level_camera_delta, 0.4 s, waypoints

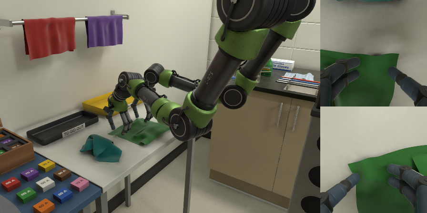R -74 520 1175, 0 100 0, 79 0 -61, 45, tips 0 -32 145, 12 31 147, -12 31 147. L -166 519 1040, 0 100 0, -83 0 55, 45, tips 0 32 145, 12 -31 147, -12 -31 147. Base. Camera 549, 1 37 93, 100 -2 0

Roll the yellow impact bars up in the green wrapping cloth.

R502513502t500500500i500500500m500500500 L501513503500500500501t500500500i500500500m500500500 B500500500
